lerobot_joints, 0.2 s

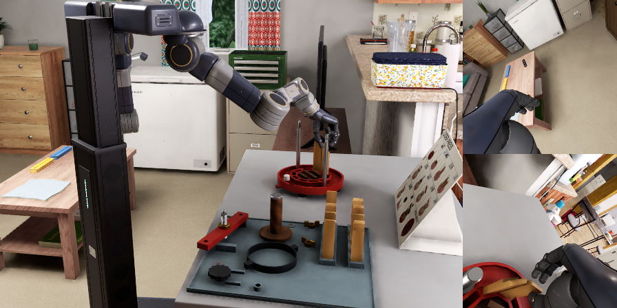R joints 50 58 -82 77 22 -68 49, 603 -327 158, -2 -14 -99, 94 -34 3, 19, tips 15 30 125, 24 64 126, 6 64 126, -10 41 64, -22 40 58. L joints 45 9 18 134 0 -111 -1, 238 449 255, 0 -9 -100, -48 -87 8, 96, tips 15 12 123, 21 -106 124, 4 -106 125, -13 -107 122, -28 -104 102. Torso joints 699. Base. Camera -802 -1464 715, 61 72 -32, 76 -65 -1
{"right_j1.pos": 49.6, "right_j2.pos": 57.6, "right_j3.pos": -82.4, "right_j4.pos": 76.6, "right_j5.pos": 22.4, "right_j6.pos": -68.0, "right_j7.pos": 49.5, "right_grip.pos": 20, "right_thumb_x.pos": 14.9, "right_thumb_y.pos": 29.9, "right_thumb_z.pos": 124.6, "right_index_x.pos": 24.0, "right_index_y.pos": 63.7, "right_index_z.pos": 125.6, "right_middle_x.pos": 6.2, "right_middle_y.pos": 64.0, "right_middle_z.pos": 125.7, "right_ring_x.pos": -9.9, "right_ring_y.pos": 40.9, "right_ring_z.pos": 63.9, "right_little_x.pos": -21.8, "right_little_y.pos": 39.6, "right_little_z.pos": 57.6, "left_j1.pos": 45.2, "left_j2.pos": 8.6, "left_j3.pos": 17.6, "left_j4.pos": 134.4, "left_j5.pos": 0.4, "left_j6.pos": -110.5, "left_j7.pos": -0.8, "left_grip.pos": 100, "left_thumb_x.pos": 15.1, "left_thumb_y.pos": 12.0, "left_thumb_z.pos": 123.1, "left_index_x.pos": 21.1, "left_index_y.pos": -105.7, "left_index_z.pos": 124.2, "left_middle_x.pos": 4.0, "left_middle_y.pos": -106.2, "left_middle_z.pos": 125.3, "left_ring_x.pos": -12.5, "left_ring_y.pos": -106.9, "left_ring_z.pos": 121.5, "left_little_x.pos": -28.1, "left_little_y.pos": -104.4, "left_little_z.pos": 102.2, "t1.pos": 698.8, "forward.pos": 0.0, "left.pos": 0.0, "turn_left.pos": 0.0}

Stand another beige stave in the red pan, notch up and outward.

{"right_j1.pos": 49.3, "right_j2.pos": 60.5, "right_j3.pos": -80.2, "right_j4.pos": 79.7, "right_j5.pos": 23.5, "right_j6.pos": -75.4, "right_j7.pos": 54.0, "right_grip.pos": 20, "right_thumb_x.pos": 14.9, "right_thumb_y.pos": 29.5, "right_thumb_z.pos": 124.5, "right_index_x.pos": 24.0, "right_index_y.pos": 63.8, "right_index_z.pos": 125.6, "right_middle_x.pos": 6.1, "right_middle_y.pos": 64.0, "right_middle_z.pos": 125.7, "right_ring_x.pos": -9.9, "right_ring_y.pos": 41.0, "right_ring_z.pos": 65.1, "right_little_x.pos": -21.8, "right_little_y.pos": 39.6, "right_little_z.pos": 59.3, "left_j1.pos": 45.3, "left_j2.pos": 8.8, "left_j3.pos": 17.6, "left_j4.pos": 134.5, "left_j5.pos": 0.4, "left_j6.pos": -110.7, "left_j7.pos": -0.8, "left_grip.pos": 100, "left_thumb_x.pos": 15.1, "left_thumb_y.pos": 12.0, "left_thumb_z.pos": 123.1, "left_index_x.pos": 21.1, "left_index_y.pos": -105.7, "left_index_z.pos": 124.2, "left_middle_x.pos": 4.0, "left_middle_y.pos": -106.2, "left_middle_z.pos": 125.3, "left_ring_x.pos": -12.5, "left_ring_y.pos": -106.9, "left_ring_z.pos": 121.5, "left_little_x.pos": -28.1, "left_little_y.pos": -104.4, "left_little_z.pos": 102.2, "t1.pos": 698.2, "forward.pos": 0.0, "left.pos": 0.1, "turn_left.pos": 0.0}
